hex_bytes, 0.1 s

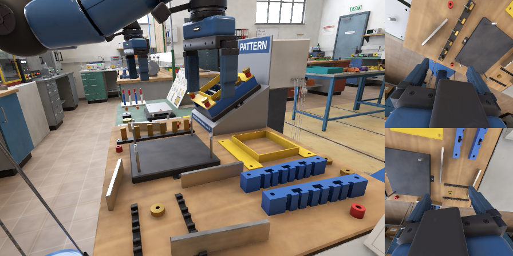R 30 66 415, 1 100 0, 59 0 -80, 94. L -197 68 764, 1 100 0, 59 0 -80, 94. Base. Camera 313, -1 34 94, 100 4 0

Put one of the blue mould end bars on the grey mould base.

80080080080080080000080080080080080080000089571D861
